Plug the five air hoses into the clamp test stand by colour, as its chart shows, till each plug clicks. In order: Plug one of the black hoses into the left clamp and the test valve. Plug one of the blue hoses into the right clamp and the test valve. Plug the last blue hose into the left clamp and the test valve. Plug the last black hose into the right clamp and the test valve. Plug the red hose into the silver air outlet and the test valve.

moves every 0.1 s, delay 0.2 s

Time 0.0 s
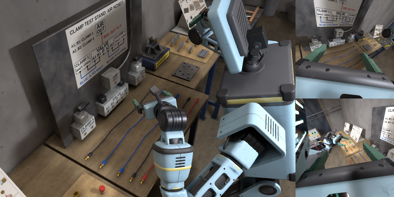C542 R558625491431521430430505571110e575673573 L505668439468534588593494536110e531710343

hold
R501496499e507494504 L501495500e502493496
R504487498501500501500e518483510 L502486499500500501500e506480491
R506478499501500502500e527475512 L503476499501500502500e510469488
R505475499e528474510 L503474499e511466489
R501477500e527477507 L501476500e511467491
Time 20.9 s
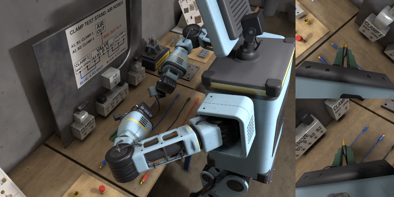C542 R511739526471575560590500543014e562668555 L463739447433574501501500600014e485680373

R466511479499482501500 L493511521501518500500
R466512478499481501500 L493511520500518500500
R466512478500481501500 L493512520500519500500
R467512481500483500500 L492512520501518500500
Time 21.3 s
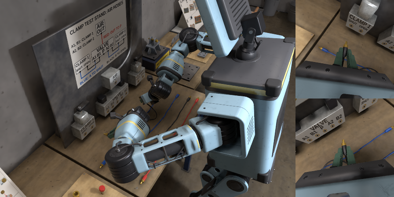C542 R496743516456575550575500566014e558669548 L460743456436574519529500596014e485679372

R468512484499485500500 L491513519501516500500
R470514490499488501500 L488514518500512500500
R472516497500491501500 L485515517500508500500
R475514505500495500500 L483514515501505500500
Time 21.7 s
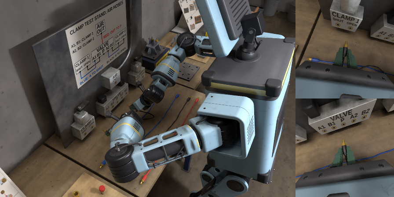C542 R481748508446575538557500582014e554672542 L455749464443574535552500585014e485680372

R479512509499498500500 L482512513
R484508510 L484508510
R488505508 L488504508
R492503505 L492501505
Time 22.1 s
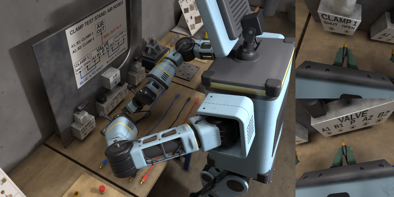C542 R471754510443575534552500586014e553677538 L448755470445574539557500582014e484682378

R496501502 L496500503
L498500501
hold
R500500501
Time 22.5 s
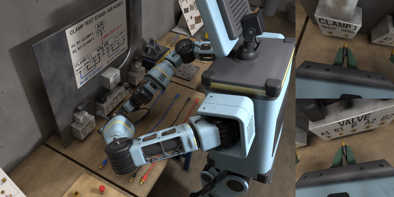C542 R468755512443575534552501586014e553678536 L445755472445574539557500582014e484683381

hold
hold
hold
hold
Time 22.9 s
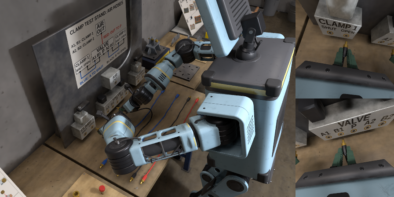C542 R468755512443575534552501586014e553678536 L445755472445574539557500582014e484683381

hold
R496500500 L497500501
R493500501 L494501503
R491500503 L491501505
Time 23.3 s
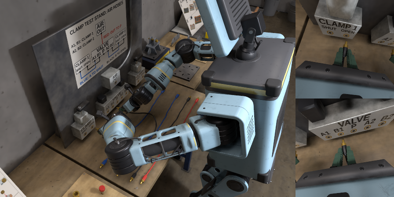C542 R468755512443575534552501586014e553678536 L445755472445574539557500582014e484683381

R490500504 L490501505
R491500504 L491500505
R492500504 L493500505
R493500504 L494500504
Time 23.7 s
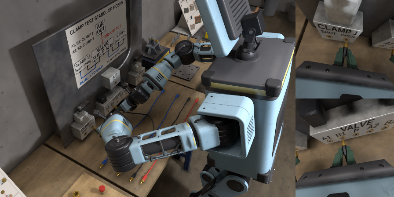C542 R464755514443575534552501586014e552679534 L441756474445574539557500582014e483683383

R495500503 L495500503
hold
L498500502500500500500
hold
